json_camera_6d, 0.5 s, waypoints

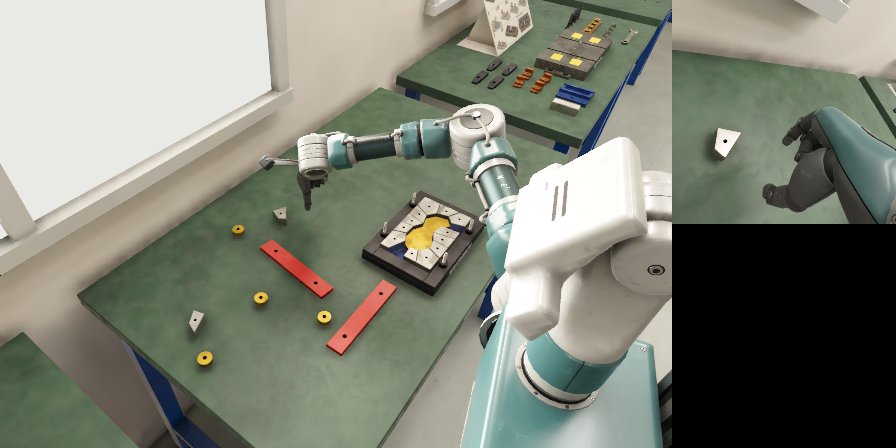R -72 -71 1178, -2 72 69, -10 -69 72, 36, tips 15 12 124, 15 82 126, 7 44 74, -10 40 66, -21 39 59. Base. Camera 1696, 2 -72 -69
{"arm": {"position": [-0.072, -0.071, 1.178], "rotation": [-0.995, 0.049, -0.086, -0.096, -0.690, 0.718], "gripper": 0.036, "thumb": [0.015, 0.012, 0.124], "index": [0.015, 0.082, 0.126], "middle": [0.007, 0.044, 0.074], "ring": [-0.010, 0.040, 0.066], "little": [-0.021, 0.039, 0.059]}, "base": [0.000, 0.000, 0.000]}

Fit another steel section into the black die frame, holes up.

{"arm": {"position": [-0.143, -0.055, 1.200], "rotation": [-0.980, 0.127, -0.153, -0.198, -0.681, 0.705], "gripper": 0.036, "thumb": [0.016, 0.012, 0.124], "index": [0.015, 0.081, 0.126], "middle": [0.007, 0.044, 0.074], "ring": [-0.010, 0.040, 0.065], "little": [-0.021, 0.039, 0.059]}, "base": [0.000, 0.000, -0.001]}
